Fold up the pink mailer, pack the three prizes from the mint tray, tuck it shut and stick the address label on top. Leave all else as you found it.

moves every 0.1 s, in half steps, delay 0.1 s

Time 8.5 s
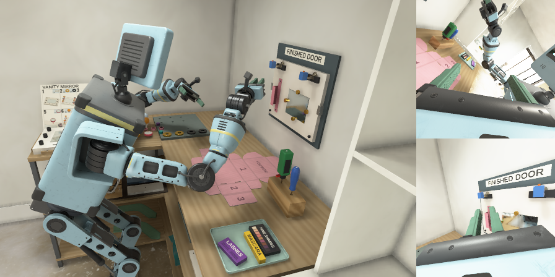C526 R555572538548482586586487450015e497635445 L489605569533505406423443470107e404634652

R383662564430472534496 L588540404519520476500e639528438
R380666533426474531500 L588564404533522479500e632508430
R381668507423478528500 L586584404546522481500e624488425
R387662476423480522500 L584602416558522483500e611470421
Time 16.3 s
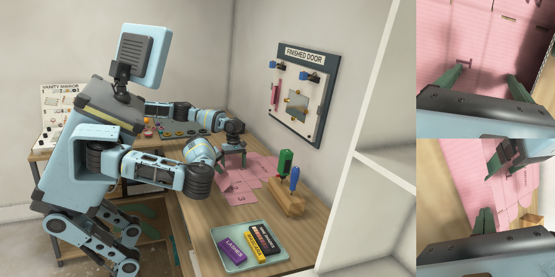C526 R520676520553581526579442521000e497627430 L539686544506597478404500473100e470630596

R418498468507522525500e496506484
R440518441510536528500e487520458
R469532416514546531500e473526427
R509540409517548530500
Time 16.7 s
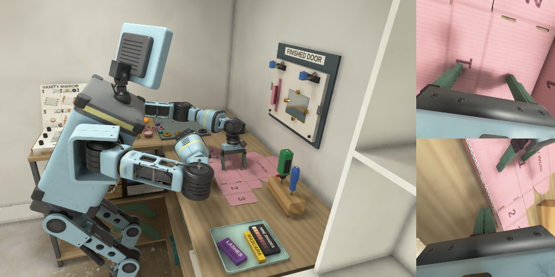C526 R504674513542588523590456503000e496627425 L539686544506597478404500473100e470630596

R537544420520542527500
R531530452513524517500
R513510483504508505500
hold
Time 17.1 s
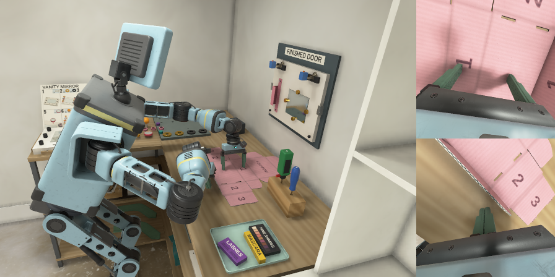C526 R508682497532592523593475472000e487632407 L539686543506597478404500473100e470630596

hold
R503502501
hold
R505502502
R505504502
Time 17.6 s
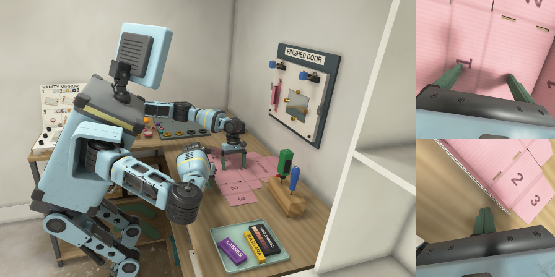C526 R508682497532592523593474472000e487632407 L539686543506597478404500473100e470630596

hold
hold
hold
R533496498507498506500
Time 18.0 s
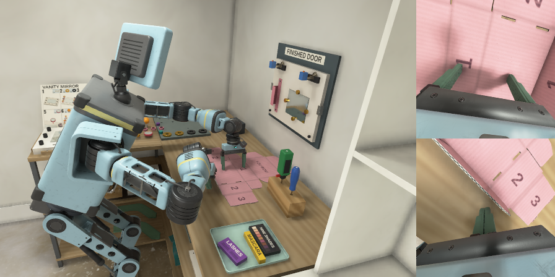C526 R508682497532592523593474472000e487633407 L539686543506597478404500473100e470630596

R561488499512496515500
R571482512515496522500
R566478533515494529500
R550480554510492533500
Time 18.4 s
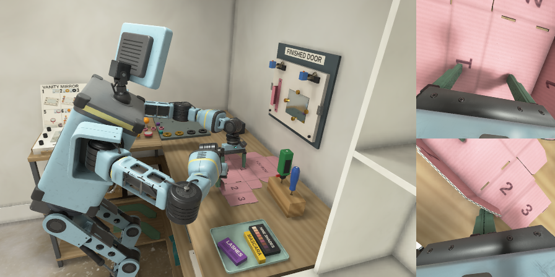C526 R520679498520593532596489473000e487631406 L539686543506597478404500473100e470630596

R528484564504494533500e536492574
R498494569495496532500e535488585
R474500569487496528500
R458508554482496520500
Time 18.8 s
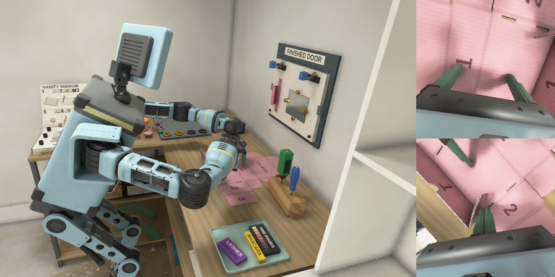C526 R523676512496594533597512477000e494630421 L539686544506597478404500473100e470630596

R455514534481498511500
R469514515487502505500
R489508504496510501500
R520496491503526501500
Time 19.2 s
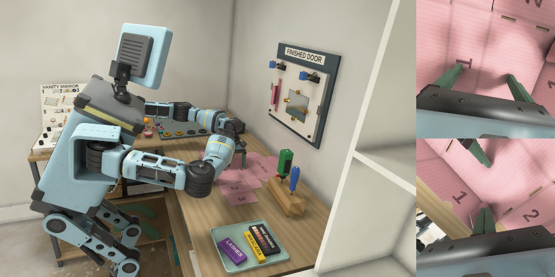C526 R515678519489597522595517475000e497629434 L539686544506597478404500473100e470630596

R549490476505540502500
R567490450502548499500
R576494427495554498500e492482456
R586496428489560498500
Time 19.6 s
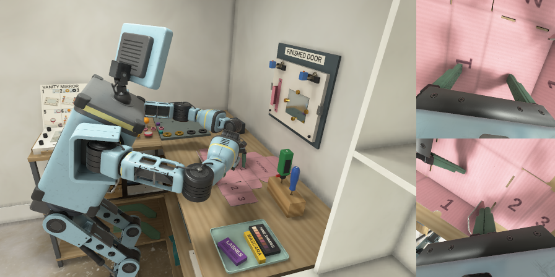C526 R527675508497597525580517443000e496628426 L539686544506597478404500473100e470630596

R599500438485566495500
R607506461482564492500
R609510479479560491500
R600522495485552493500
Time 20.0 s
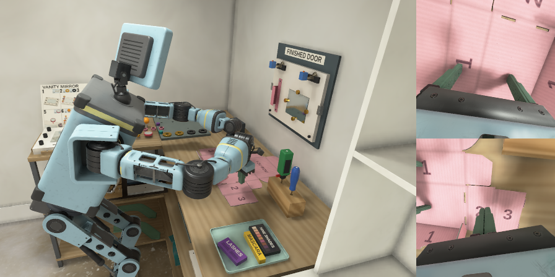C526 R547675499510599513550507414000e497625427 L539686543506597478404500473100e470630596

R585534501492540495500
R555544503497522497500e504510552
R525550504499508498500e501514527
R510544503
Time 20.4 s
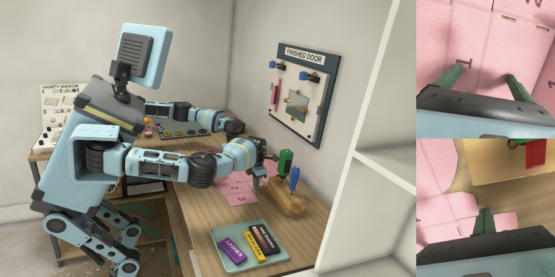C526 R562684498514599505527501404000e499626443 L539686543506597478404500473100e470630596

R505532502
R503516503
hold
hold
R505512513
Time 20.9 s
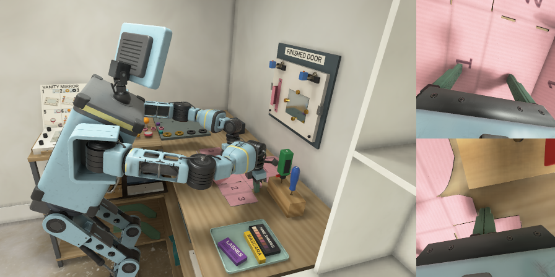C526 R562686498515599505527501404000e499628443 L539686543506597478404500473100e470630595

R508508521500496500500
R506506528
R502506523
R502502516
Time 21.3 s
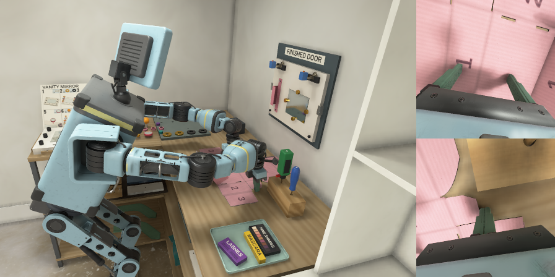C526 R562686501515599504528500404000e499628446 L539686543506597478404500473100e470630595

R500496513
R501488515507500502500
R500478517514500503500
R499468522524498506500
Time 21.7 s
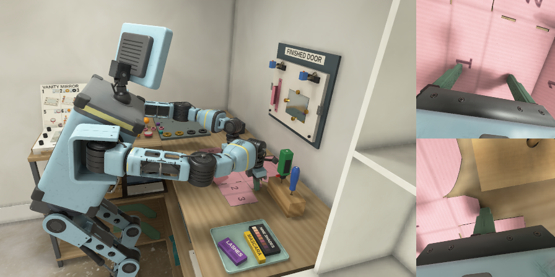C526 R562685501514599505527501404000e499627446 L539686544506597478404500473100e470630596

R495462527531498510500
R491460540536498510500
R489462551538498510500
R485472563531498510500
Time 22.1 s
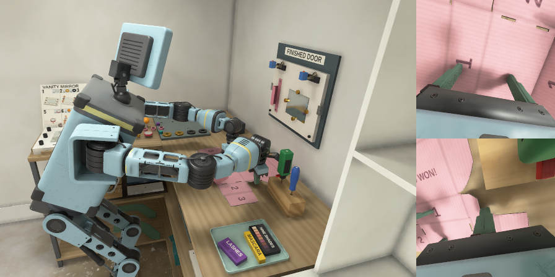C526 R561676506508596527527524407000e499627442 L539686544506597478404500473101e470630596

R483484564522500507500
R482500566514500503500e499506522
R482516568507500502500e500506534
R484534561e498512541
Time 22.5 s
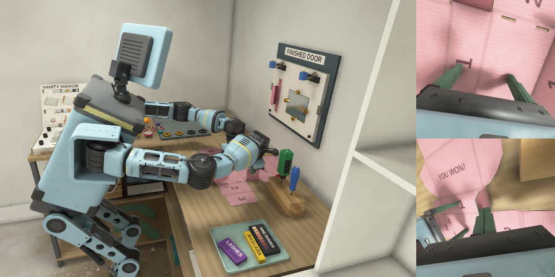C526 R558673519505591540526538411000e499628445 L539686544506597478404500473101e470630596

R487548552498500501500e496518540
R491548533496500500500
R496540518493500498500
R501522508495500498500
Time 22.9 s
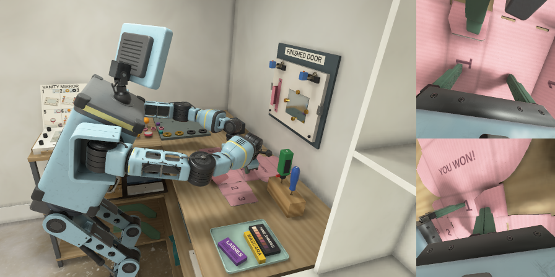C526 R554681530504592539526537411000e498632453 L539686544506597478404500473101e470630596

R503506501497498499500
R508472482501490497500
R516442458502482495500
R528444419499480492500
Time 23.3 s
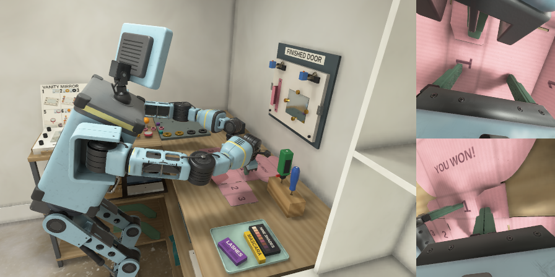C526 R554681529505593538530535411000e498631454 L539686544506597478404500473101e470630596

R532466395493480492500
R518482387483482494500e499476432
R498490390471486496500e496470436
R485496388467490497500
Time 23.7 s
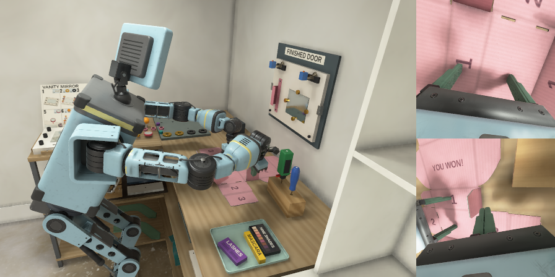C526 R559672508506594533544527415000e499626440 L539686544506597478404500473101e470630596

R481500385468492499500
R477508385470492500500
R473516393474494503500
R474538418481496507500e485504452
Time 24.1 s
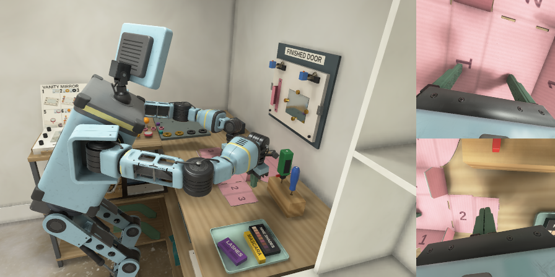C526 R553672481506600508551504414000e495623421 L539686544506597478404500473101e470630596

R478558446489498510500e490514472
R488564473495500508500
R497558491
R502544499
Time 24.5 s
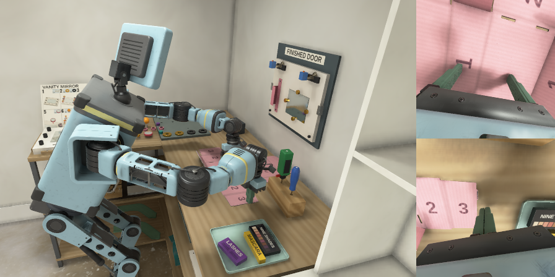C526 R549682471500600501552500415000e493625417 L539686544506597478404500473101e470630596

R503530501
R503516501
R503514501
hold
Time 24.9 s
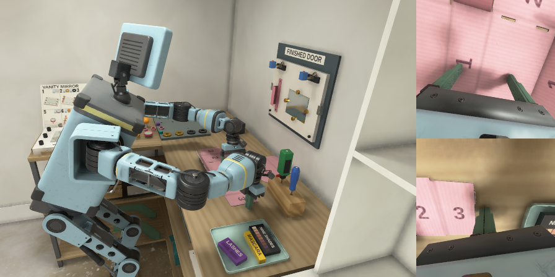C526 R549687470500600501552500415000e493628418 L539686544507597478404500473101e470630596

hold
R502510512499498503500
R501508521
R499506526500498500500
R498506524
R500500517503500497500
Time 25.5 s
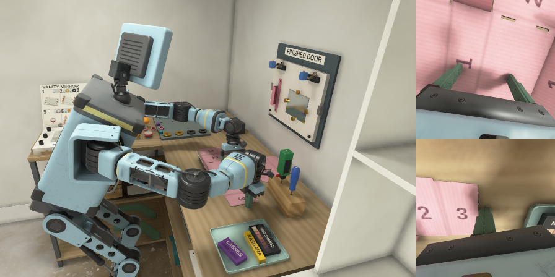C526 R548687473500600500553500415000e494628420 L539686544506597478404500473101e470630596

R502496512509500490500
R504490511525500474500
R504484511540500458500e455506406
R503484514550508452500
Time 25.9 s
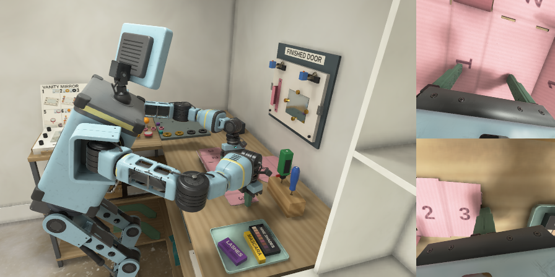C526 R548686474510599506552500415000e491629414 L539686544506597478404500473101e470630596

R499482515556520456500
R495478517553544481500
R494472517548560508500
R494460524547544523500
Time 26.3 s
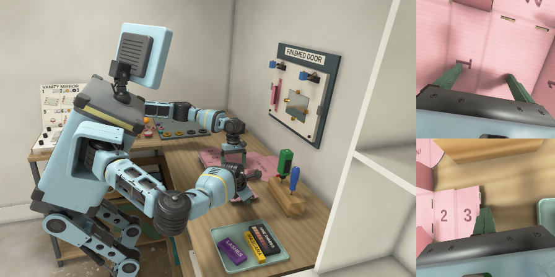C526 R548682475541584534538518409000e479633395 L539686544506597479404500473101e470630596

R493444532546514526500
R488432549538492527500
R484426566527482528500e527484528
R478430585515476529500e545480554
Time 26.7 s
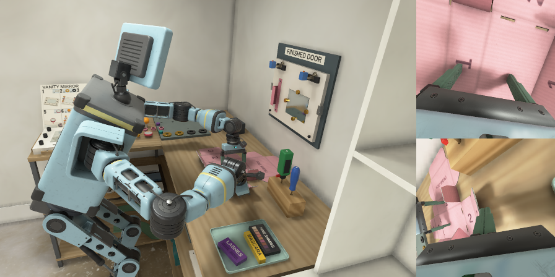C526 R546670481533578553517550415000e478632394 L539686544506597478404500473101e470630596

R474438597499472526500e559476580
R471456607483474519500e565468602
R469472607468476512500e563456620
R470482592455478506500
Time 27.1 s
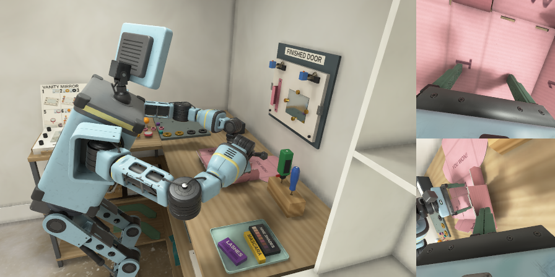C526 R540657500508582557522554419000e490627410 L539686544506597478404500473101e470630596

R477484570448476498500
R490466536459466487500
R500446511475452484510
R501456508491446486500
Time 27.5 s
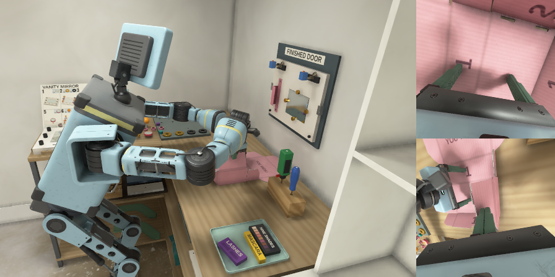C526 R535652516501596528540525412000e498615434 L539686544506597478404500473101e470630596

R494480525501444491515 L499528498
R490496536505440492500e503498526 L500510500
R489500540508438493512e501500525 L498488507502502499478
R489504538509436490500 L485466540501500497500
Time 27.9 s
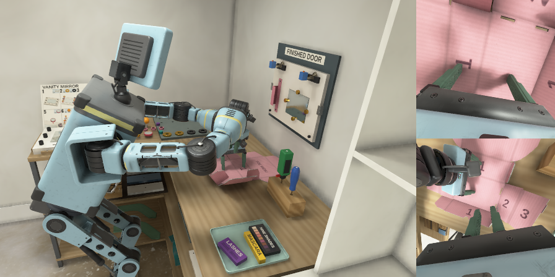C526 R533645520498597525575518437022e499612441 L539686544506597478404500473101e470630596

R487510539510434488511 L467450574501496497462
R485524540512434487500 L450460595502490499500
R489530538512436487515 L441472601504486499475
R489544534512438485500 L432484600505484496500e430490607
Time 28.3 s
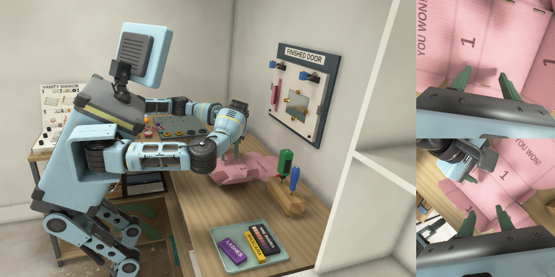C526 R530648529493595530597513481045e499615446 L533678557508598480405502470060e464626611

R490554531512440485521e500532513 L422490595505482496482e423490599
R490572525510454488500e498538507 L409492578504480494500e413492594
R495586515507472491512e498544501 L400492558505476492485
R498592505503486497500 L392496531505474490500
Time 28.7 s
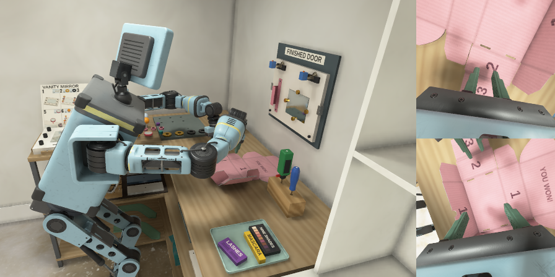C526 R528662536489593535597501526086e499625449 L514674579516598486411508455021e442624637

R500582500 L391498506503476486484
R499570498 L401506481503476484500
R500560496 L418518462501474485500
R503546497 L451530443500476487500
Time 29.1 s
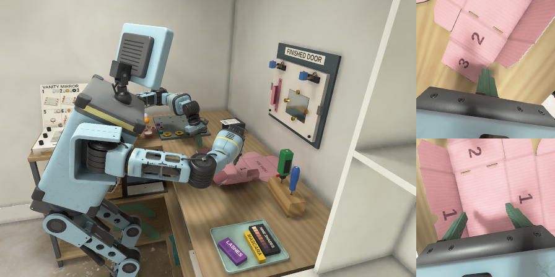C526 R528677536489593535595500530086e498632449 L494674580528596492421518442000e430624645

R501534497500500500503 L484538433500480487500
R501530502 L504540437498486490500e551530464
R500530504 L512534446498490494500e547522466
R497524503 L510520469
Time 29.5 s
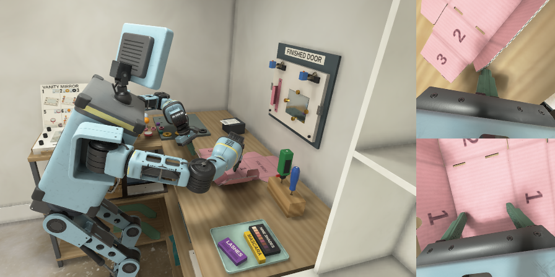C526 R528685536489593535596500530089e497636449 L488682567538592496433525430000e436631640

R497524503
L503502501500500500500
hold
hold
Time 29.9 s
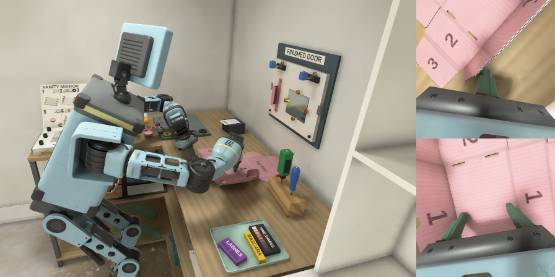C526 R528685536490593535596499530089e497636449 L489684563539592497435525429000e440632637

hold
hold
L505502502
L506502504
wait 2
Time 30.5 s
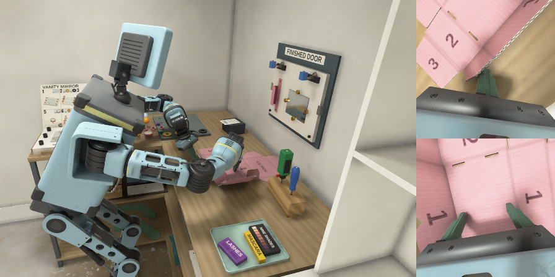C526 R528685536490593535596499530089e497636449 L489684563540592497435526429000e440632637

hold
L521490516492500501500
L543480529482500504500
L560468523476502509500
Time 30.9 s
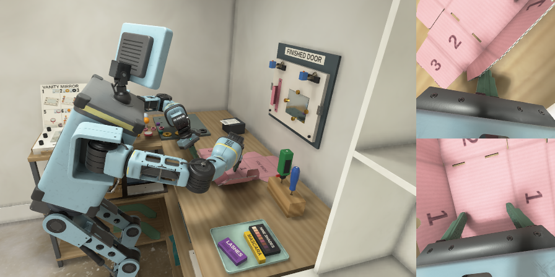C526 R528685536490593535596499530089e497636449 L492682565539592493435522428000e438632638

L566462506472504517500
L563466481473506520500
L553474459477506523500
L534490441487506528500
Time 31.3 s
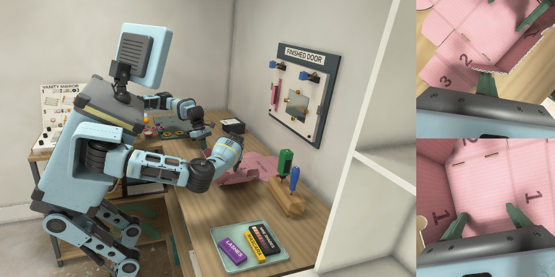C526 R528685536490593535596499529089e497636449 L505675564525593474431499428000e439629638

L518502427496506529500e572494435
L498516430503504526500
L484524446509500520500
L483522470509496512500
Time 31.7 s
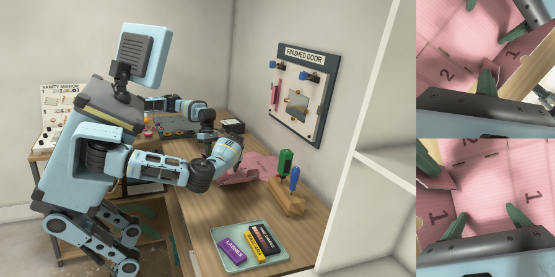C526 R528685536490593535596499529089e497636449 L506676550505596473430484430000e453628626

L493510492502490506500
L510494522496476501500
L526482548496462500500
L531484578500452504500
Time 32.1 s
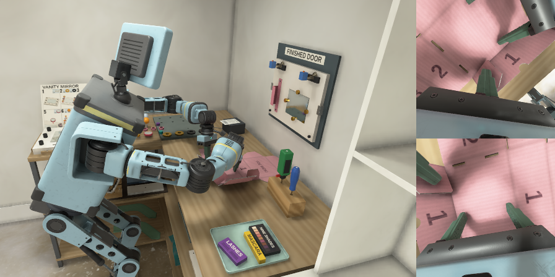C526 R528685536490593535596499529089e497636449 L506677550505597474441482422000e455629623

L533494601502448512500e472482534
L545500611508444516500
L557502609515440518500
L571506595521438518500
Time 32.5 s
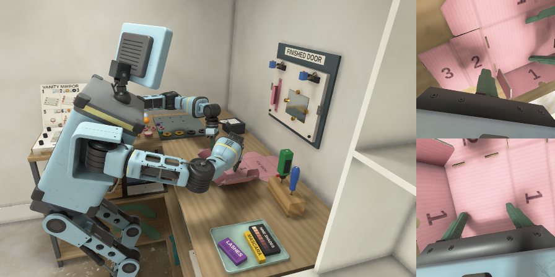C526 R528685536490593535596499529089e497636449 L515675572506598481478483404000e450626629

L584510582524442514500
L584522565521450511500
L573534548515458507500
L546546528510476503500
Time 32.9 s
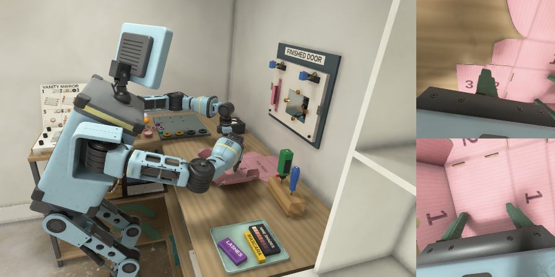C526 R528685536490593535596499529089e497636449 L533679589500600498524498403000e461624616

L523552511504490499500
L510546503
L504532500e501506497
hold
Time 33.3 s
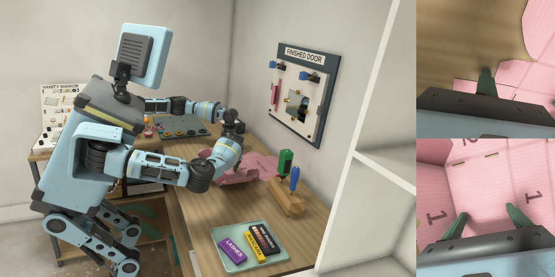C526 R528685536490593535596499529089e497636449 L536687590500600500528500404000e462627613

L502512499
hold
hold
L505508492
L510506481
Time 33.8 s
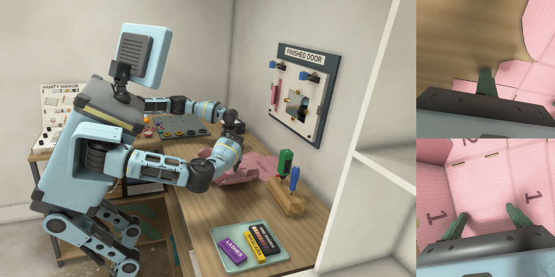C526 R528685536490593535596499529089e497636450 L536687590500600500528500404000e462627613

L512504474
L509504478
L506500487
L505496492
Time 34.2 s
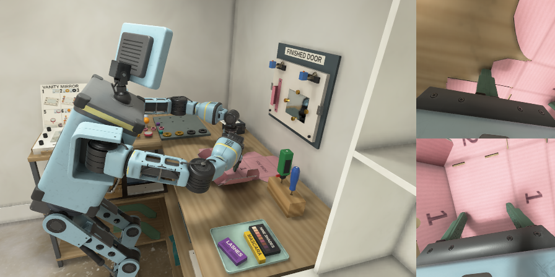C526 R528685536490593535596499529089e497636449 L537687587500600501529501404000e464627611

L505486490493502498500
L507476489486502497500
L506468483476502494500
L508462476471500490500
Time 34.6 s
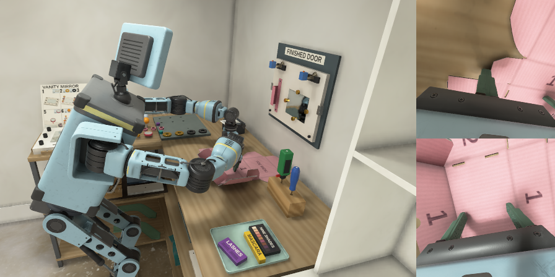C526 R528685536490593535596499529089e497636449 L537683586501600495528495404000e463626612

L512460464466500489500
L516462451464502490500
L520472439469502490500
L522482439478500493500
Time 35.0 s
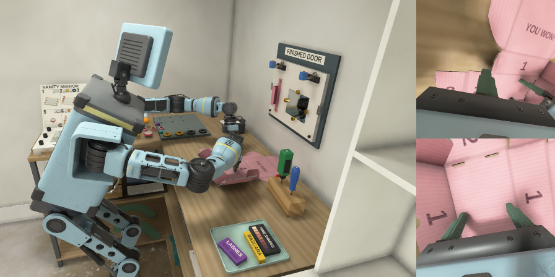C526 R528685536490593535596499529089e497636449 L539674579508595471527470408000e461626616

L523498434486500497500
L523516434493500498500e520506463
L520536439e522510460
L516548451503500501500
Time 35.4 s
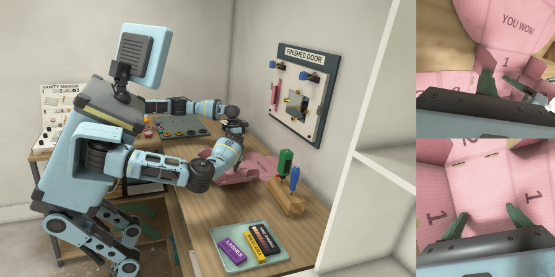C526 R528685536490593535596499529089e497636449 L543675564511592463526462411000e464628610

L512550468505500502500
L509540484507500502500
L506524493
L503504501502502499500
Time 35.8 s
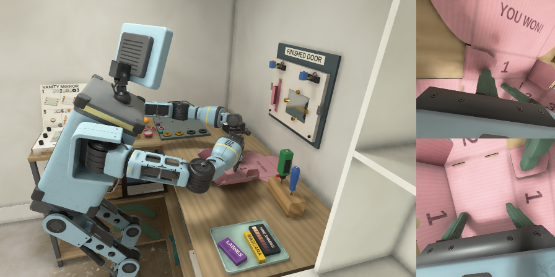C526 R528685536490593535596499529089e497636449 L545684558510594467526465410000e467631602

L496470523501510497500
L489442547502518495500
L480442580506520493500
L467464602511520496500e467476567
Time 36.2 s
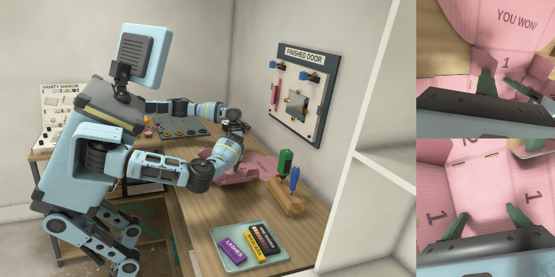C526 R528685536490593535596499529089e497636449 L543676564510594468517466407000e466628606

L451480603518516502500e460476570
L435490590524512506500e456478567
L425494585526510507500e451484565
L418500585526508507500e445486565
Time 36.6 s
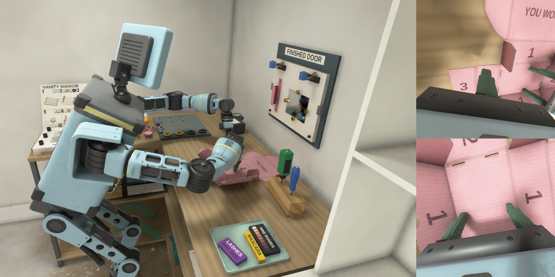C526 R528685536490593535596499529089e497636449 L531671586506598481506481402000e457624621

L415506580524506508500e440488563
L415518572520504508500e440496556
L433538555513504506500
L451560535508502505500
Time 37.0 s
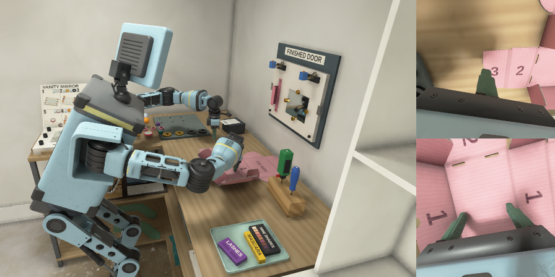C526 R528685536490593535596499529089e497636449 L513673602502600498503497400000e444621635

L475564518
L491558505
L501542502
L503528501
